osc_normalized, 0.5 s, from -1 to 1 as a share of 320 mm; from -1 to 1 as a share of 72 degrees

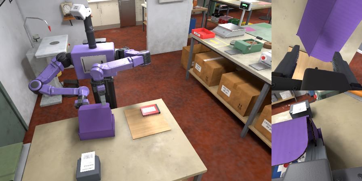R 495 -105 121, 94 -3 -33, -4 -100 -3, 2. L 493 65 233, 23 2 -97, -95 -23 -23, 72. Base. Camera 1404 217 962, -80 6 -59, 11 99 -4

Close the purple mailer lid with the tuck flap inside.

[0.000, 0.000, 0.000, 0.000, 0.000, 0.000, 1.00, 0.010, -0.144, -0.095, 0.014, 0.038, -0.109, -0.53, 0.000, 0.000, 0.000]
